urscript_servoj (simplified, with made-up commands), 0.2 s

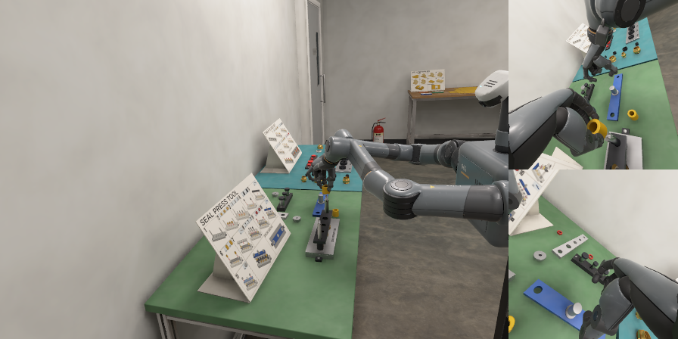R joints 11 72 -1 109 56 -74 33, 576 -452 132, 0 0 -100, 98 -18 0, 34, tips 17 12 111, 27 80 113, 6 44 75, -13 40 66. L joints 89 11 -63 75 71 -64 23, 557 -256 182, -1 0 -100, -50 86 0, 23, tips 17 -28 123, 25 -68 125, 6 -67 124, -14 -43 56. Torso joints 623. Base. Camera 604 1029 721, 18 -93 -33, -98 -15 -10
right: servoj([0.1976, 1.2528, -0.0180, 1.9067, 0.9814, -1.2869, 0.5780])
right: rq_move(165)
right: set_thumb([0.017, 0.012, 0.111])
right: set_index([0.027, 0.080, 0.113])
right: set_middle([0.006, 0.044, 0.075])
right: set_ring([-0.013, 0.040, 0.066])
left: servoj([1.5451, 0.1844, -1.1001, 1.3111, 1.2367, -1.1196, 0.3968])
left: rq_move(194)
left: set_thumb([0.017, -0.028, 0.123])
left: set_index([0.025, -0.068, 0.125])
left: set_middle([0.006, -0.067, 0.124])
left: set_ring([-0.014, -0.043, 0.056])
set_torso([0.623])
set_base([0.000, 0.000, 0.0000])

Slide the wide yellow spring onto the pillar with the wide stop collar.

right: servoj([0.1985, 1.2526, -0.0188, 1.9065, 0.9812, -1.2873, 0.5784])
right: rq_move(164)
right: set_index([0.027, 0.081, 0.113])
left: servoj([1.5295, 0.1935, -1.1062, 1.3276, 1.2266, -1.1136, 0.4008])
left: rq_move(234)
left: set_thumb([0.019, -0.046, 0.118])
left: set_index([0.024, -0.059, 0.122])
left: set_middle([0.006, -0.057, 0.121])
left: set_ring([-0.013, -0.043, 0.056])
set_base([0.000, 0.000, -0.0005])
